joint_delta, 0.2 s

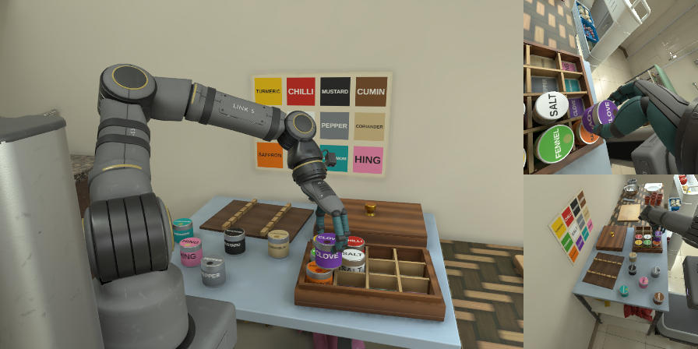R joints -39 52 -81 111 16 66 90, 337 -227 122, 0 1 -100, -74 -67 -1, 43, tips 13 10 104, 18 66 105, 3 67 105. Torso joints 517. Base. Camera -365 -323 478, 91 29 -30, 29 -95 -3

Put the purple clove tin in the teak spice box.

R570494527478490430430485t501514498i500492499m500494499 B500500500
